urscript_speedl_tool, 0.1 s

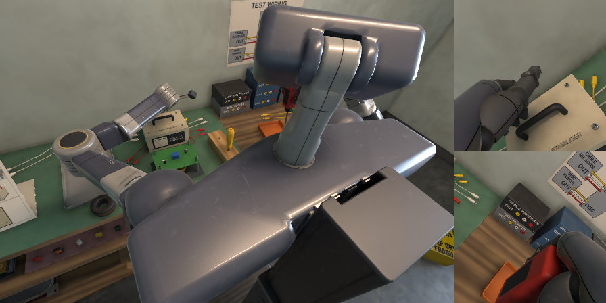R 279 468 743, 0 100 0, -49 0 87, 36, tips 16 13 124, 22 64 127, 4 64 127, -12 55 122, -28 56 109. L -213 614 754, -6 99 12, 43 14 -89, 0, tips 65 -95 80, 23 -65 96, 5 -67 101, -12 -62 96, -29 -70 100. Base. Camera 789, 6 73 68, 100 -8 0

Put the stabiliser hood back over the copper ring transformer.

speedl(in_tool([0.000, 0.000, 0.000, 0.00, 0.00, 0.00]), a=5) # right
rq_move(200) # right
set_thumb([0.000, 0.000, 0.000]) # right
set_index([0.000, 0.000, 0.000]) # right
set_middle([0.000, 0.000, 0.000]) # right
set_ring([0.000, 0.000, 0.000]) # right
set_little([0.000, 0.000, 0.000]) # right
speedl(in_tool([0.000, -0.124, 0.097, 0.04, -0.08, 0.01]), a=5) # left
rq_move(255) # left
set_thumb([0.000, 0.000, 0.000]) # left
set_index([0.000, 0.000, 0.000]) # left
set_middle([0.000, 0.000, 0.000]) # left
set_ring([0.000, 0.000, 0.000]) # left
set_little([0.000, -0.014, 0.000]) # left
set_base([0.000, 0.000, 0.00])
